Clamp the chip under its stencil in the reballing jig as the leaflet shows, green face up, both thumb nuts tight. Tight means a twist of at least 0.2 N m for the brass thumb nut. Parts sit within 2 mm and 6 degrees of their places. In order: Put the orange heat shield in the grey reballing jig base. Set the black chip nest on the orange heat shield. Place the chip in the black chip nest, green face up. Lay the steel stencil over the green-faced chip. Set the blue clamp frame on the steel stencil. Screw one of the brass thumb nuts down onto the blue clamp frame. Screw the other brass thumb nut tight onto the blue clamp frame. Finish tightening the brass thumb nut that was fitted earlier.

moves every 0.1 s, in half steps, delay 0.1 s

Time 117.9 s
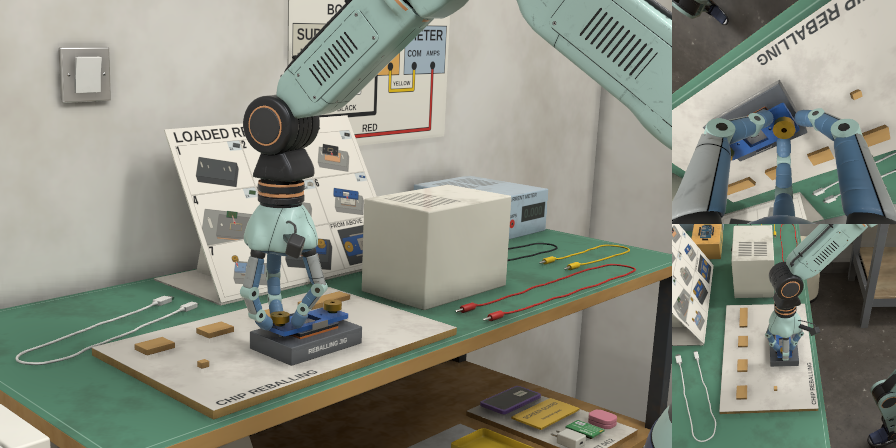C512 R482594535499600500401499516030t500477647i520511647m480511647e544479500

R500500500500390500500
R500500500500392500500
R500500500500390500500
R500500500500392500500
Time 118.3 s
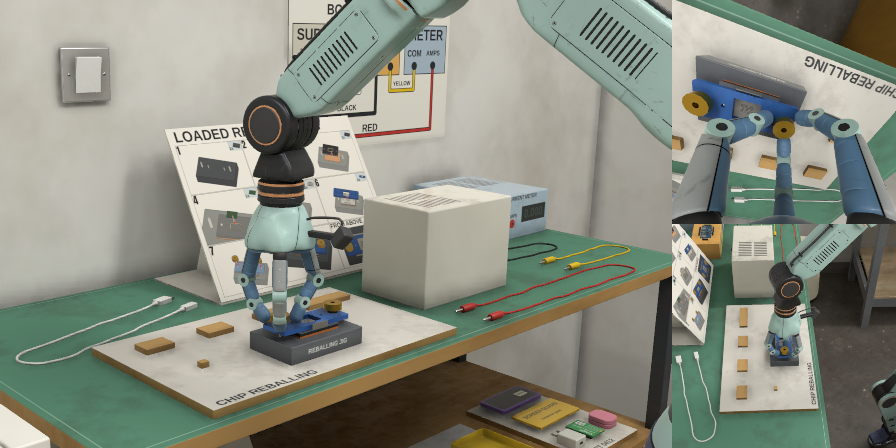C512 R482594535499600500422499437030t500477647i520511647m480511647e544479500

R500500500500390500500
R500502500500394500500
R500502500500392500500
R500500500500392500500
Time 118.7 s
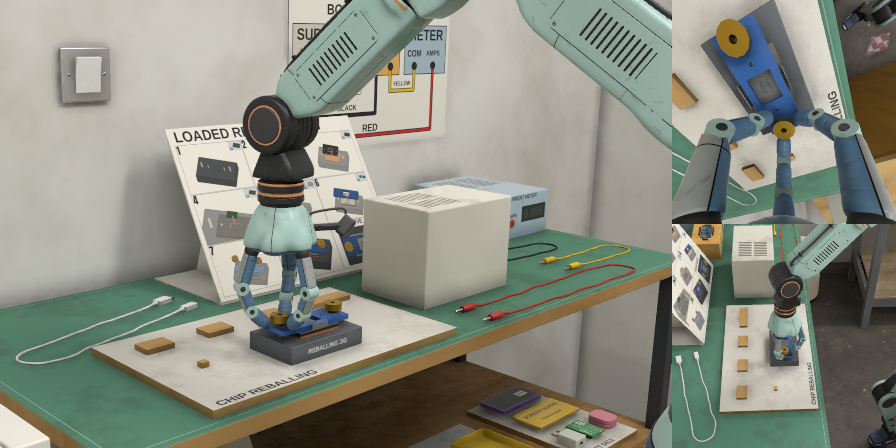C512 R482594535500600500492500400030t500477647i520511647m480511647e544480500

R500500500500392500500
R500500500500398500500
R500500500500438500500
R500500500499478502500
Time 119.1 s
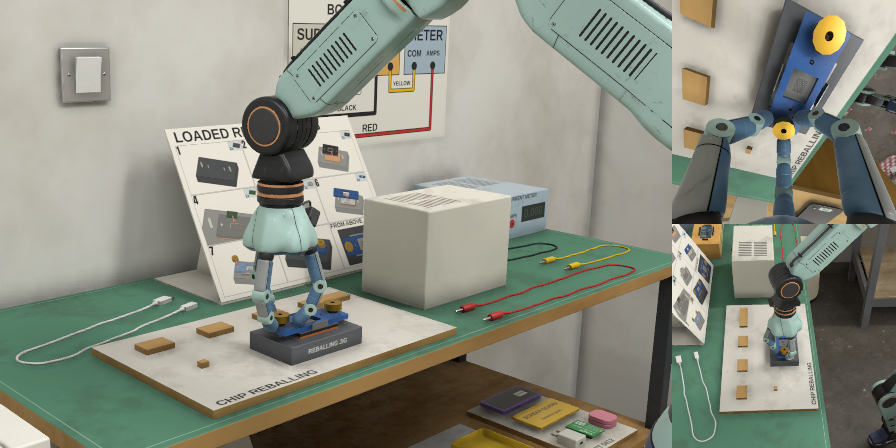C512 R482594535500600500566500425030t500477647i520511647m480511647e543480500

hold
Rt500506500i495497500m504498500
hold
Rt500506500i495497500m504498500
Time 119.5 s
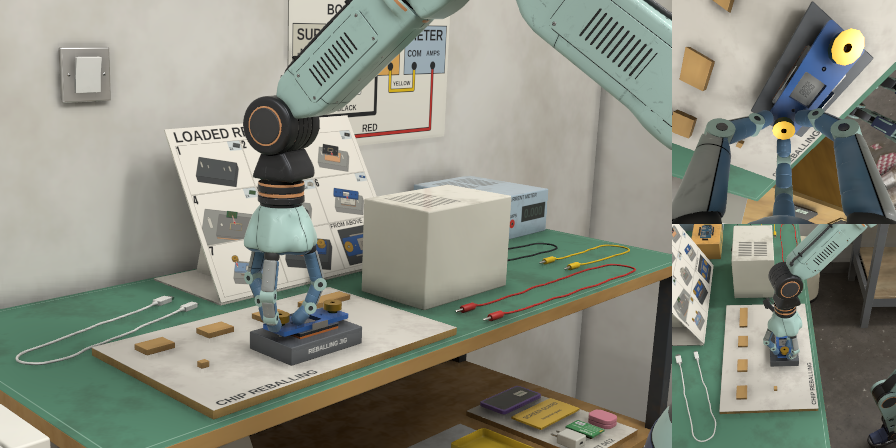C512 R482594535499600499573500432029t500478647i520511647m480511647e544480500

R500500500t500501499m504498500
Rt500504498i496498498m504498498
Rt500508496i491495495m508496496
Rt500509496i490495495m508495495
hold
Rt500508497i491495496
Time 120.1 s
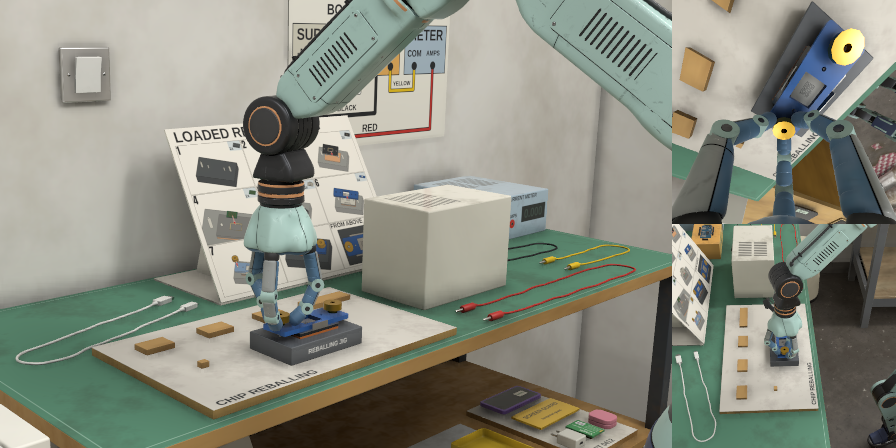C512 R482594535499600499573500432021t500482647i516509647m484510646e544480500

hold
Rm507495497
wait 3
R500500500500508500500
R500500500500546500500
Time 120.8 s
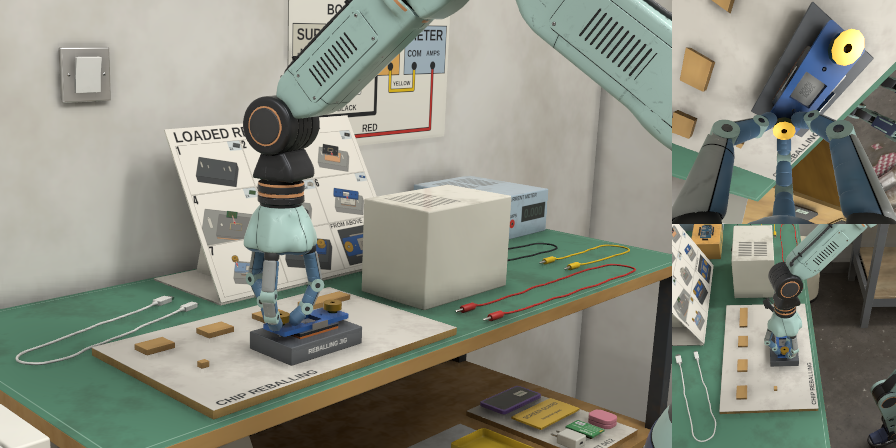C512 R482594535499600499573500431021t500482647i516509647m483510646e544480500

R500500500501586498500
R500500500501604498500
R500500500500608500500
R500500500500610500500
